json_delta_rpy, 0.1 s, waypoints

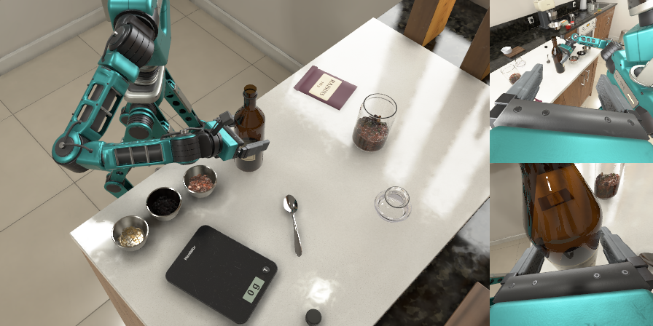R 361 -400 120, 71 58 -40, 63 -77 0, 94. L 294 86 414, -9 -96 -28, -96 16 -24, 94. Camera 355 -1201 1109, -1 58 -81, 100 2 1

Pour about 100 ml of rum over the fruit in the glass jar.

{"right": {"position": {"x": -0.3, "y": -0.3, "z": 0.0}, "grip": 0.65}}
